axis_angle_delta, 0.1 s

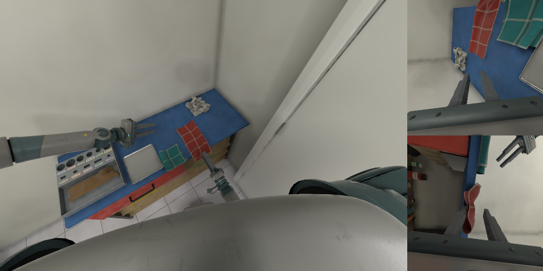R 481 -92 784, 92 34 17, -16 -7 99, 45. L 637 175 937, 48 -65 -59, -48 36 -80, 30. Base. Head -12 58. Camera 121 -12 1608, 51 -11 -85, -21 -98 0

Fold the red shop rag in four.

right position: -0.3 -0.1 0.7; rotation: -0.34 0.94 0.00 3.0; gripper: 4.0
left position: 0.0 0.0 0.0
base: 0.0 0.0 0.0
